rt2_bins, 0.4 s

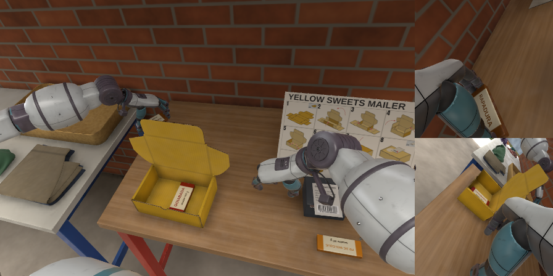R 575 -336 156, 22 0 -98, 1 100 1, 45, tips 22 13 154, 21 103 155, 9 54 93. L 835 206 109, 9 8 -99, -80 60 -2, 111, tips 22 10 153, 30 -121 155, 6 -121 154. Base. Camera 103 -375 835, 65 31 -69, 31 -94 -12

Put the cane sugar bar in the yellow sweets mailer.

0 128 128 128 128 128 128 159 128 128 128 128 128 128 128 128 128 56 148 144 128 128 128 50 128 128 128 128 128 128 128 128 128 128 128 128
